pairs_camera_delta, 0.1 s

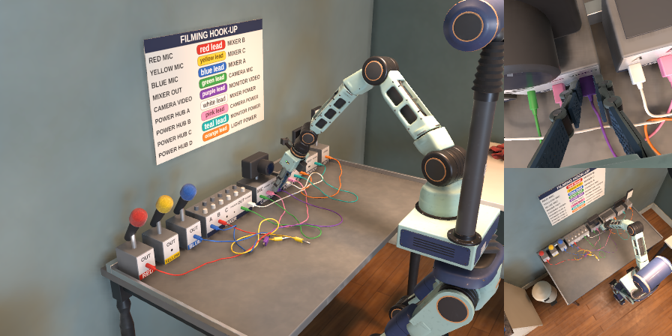R 104 69 2010, -37 69 62, 61 -32 72, 20. Base. Camera 899, -3 -92 -39

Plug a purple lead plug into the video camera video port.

position x=+0 y=-1 z=-1 rotation rx=+0.2 ry=-0.1 rz=+0.2 grip=-20 | base forward=+0 left=+0 turn_left=+0.0
